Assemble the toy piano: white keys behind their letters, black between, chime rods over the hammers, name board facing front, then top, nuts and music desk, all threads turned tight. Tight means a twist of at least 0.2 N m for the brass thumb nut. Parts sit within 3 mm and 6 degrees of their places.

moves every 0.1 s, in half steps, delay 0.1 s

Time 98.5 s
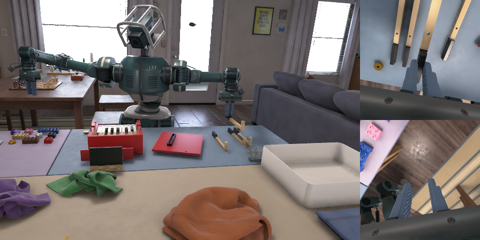C517 R304581606500600500411500546028e320545677 L557595589501600499402501480010e581554659

L378492458
L378492460498500502500
L379492462
L377490465
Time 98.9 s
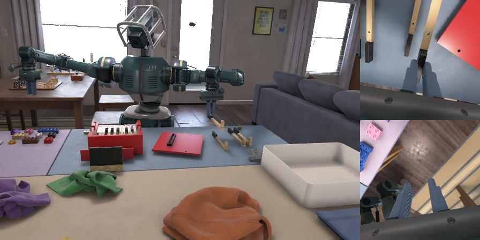C517 R305581606500600500411500546028e320545677 L535593582501600499402501480010e583551635

L376490469e471474363
L376490471e457466364
L377490473e442462367
L373492476498500502500
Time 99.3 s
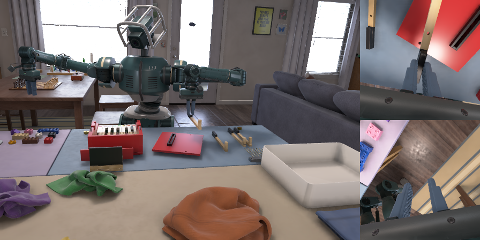C517 R304581606500600500411500546028e320545677 L509591576501600499402501480010e574545606

L374490480
L374490482
L375490484
L371490486
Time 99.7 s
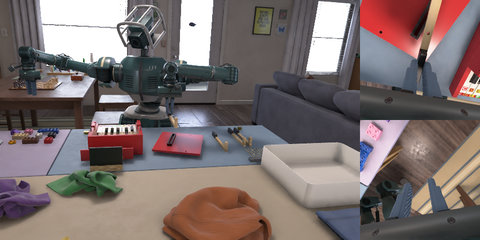C517 R305581606500600500411500546028e320546677 L483589572501600499402501480010e553540582

L374490490
L373490494e377476442
L375492496e379478456
L379498497e382484468
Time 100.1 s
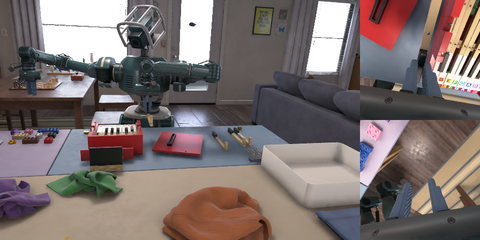C517 R305581606500600500411500546028e320545677 L456587571501600499402501480010e528535570

L404520496
L432540497
L463554497
L483554497
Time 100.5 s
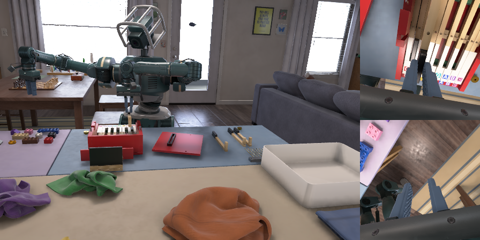C517 R304581606500600500411500546028e320546677 L438593570501600498402501480010e512537566

L496534499
L502512500
hold
hold
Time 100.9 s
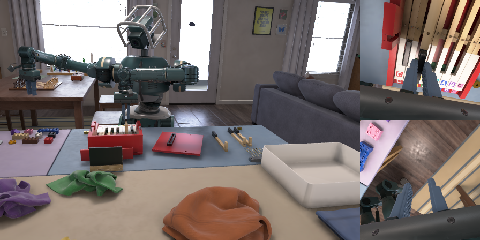C517 R304581606500600500411500546028e320546677 L437599570501600498402500480010e512540566

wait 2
L498500500
L498502500502500502500
L498510502
L500520500
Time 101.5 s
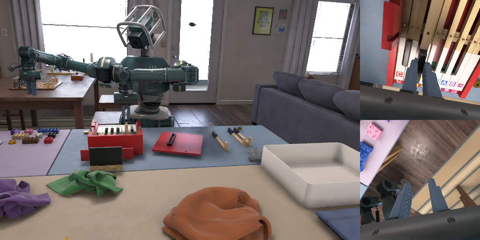C517 R304581606500600500411500546028e320546677 L437600570500600499402500480010e512541565

L500526500
L500526500
L500524500500500500500
L500524500
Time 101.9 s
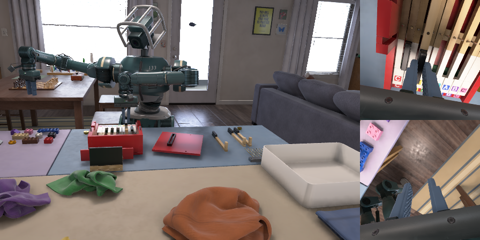C517 R304581606500600500411500546028e320546677 L437605571500600499402500480010e512543565

L500524500
L500522500
L500522500
L500522500
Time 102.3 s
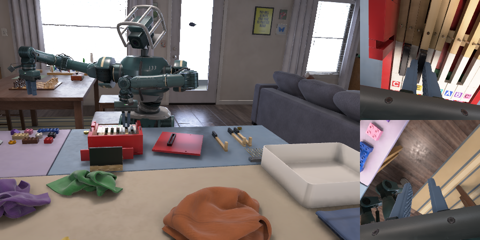C517 R304581606500600500411500546028e320546677 L437610571500600499402500480010e512546565

L500514500
hold
hold
L500500500500500500510
L500500500500500500506
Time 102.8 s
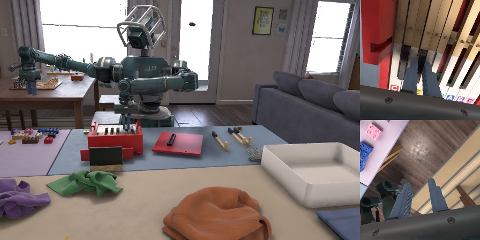C517 R304581606500600500411500546028e320546677 L437612571500600499402500480010e511547565

hold
hold
hold
hold
L502468500
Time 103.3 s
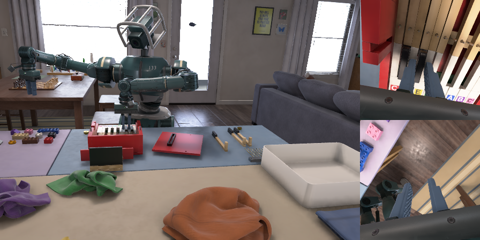C517 R304581606500600500411500546028e320546677 L437612571500600499402500480016e511547565

L506434499
L528408499
L557408501500500500508
L592436501
